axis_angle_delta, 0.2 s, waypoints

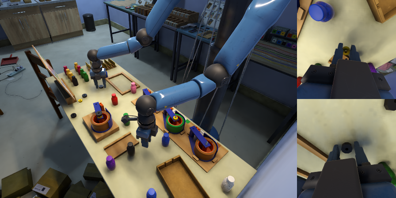R 509 -471 9, 0 0 -100, 87 -50 0, 42. L 564 107 59, 0 0 -100, 87 50 0, 21. Base. Camera 828 456 694, -47 -59 -66, -78 62 0

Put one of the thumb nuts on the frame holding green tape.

right position: 0.0 0.1 -0.2; gripper: 0.2
left position: -2.8 2.4 3.2; rotation: 0.20 0.98 0.04 0.3; gripper: 0.0
base: 0.0 0.0 0.0
